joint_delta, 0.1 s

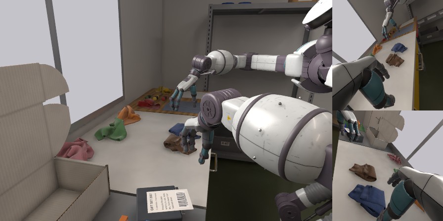R joints 116 64 -84 118 81 -55 12, 680 -191 942, 0 1 -100, 72 70 0, 106, tips 21 -5 154, 30 121 155, 6 122 154. L joints 76 77 -47 129 84 -51 -5, 580 241 910, 6 -8 -100, -61 79 -10, 55, tips 21 -20 153, 30 -96 155, 5 -96 155. Torso joints 374. Base. Camera 538 893 1273, 21 -93 -31, -97 -23 1

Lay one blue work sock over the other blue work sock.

R499494498519416474637496t500502500i500499500m500499500 L500500500500500500500499t500499500i500500500m500500500 B500500500
